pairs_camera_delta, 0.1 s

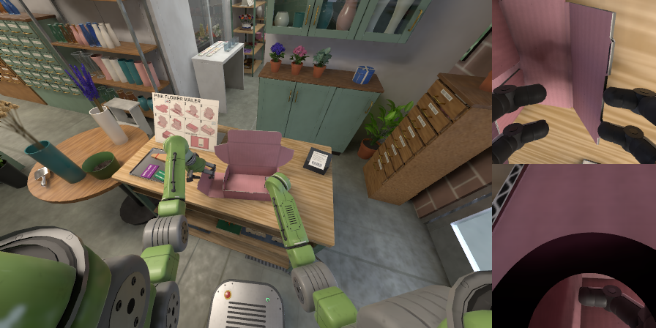R 161 100 857, 17 8 98, -98 -6 18, 6, tips 19 -11 128, 18 10 124, -18 10 127, -18 -10 130. L -201 55 823, 24 48 85, -97 5 25, 46, tips 18 31 129, 18 -31 130, -18 -30 131, -18 30 130. Base. Camera 729, 0 -65 -76

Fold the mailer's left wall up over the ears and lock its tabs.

R: position x=+1 y=+8 z=+7 rotation rx=+0.0 ry=+0.1 rz=+0.2 grip=-6 thumb thumb_x=-1 thumb_y=+11 thumb_z=-7 index index_x=+0 index_y=-11 index_z=-6 middle middle_x=+0 middle_y=-20 middle_z=-12 ring ring_x=+0 ring_y=+26 ring_z=-19 | L: position x=-8 y=-1 z=+0 rotation rx=-0.3 ry=+0.5 rz=-0.7 grip=-9 thumb thumb_x=+0 thumb_y=-8 thumb_z=-1 index index_x=+0 index_y=+0 index_z=+0 middle middle_x=+0 middle_y=+0 middle_z=+0 ring ring_x=+0 ring_y=+0 ring_z=+0 | base forward=+0 left=+0 turn_left=+0.0
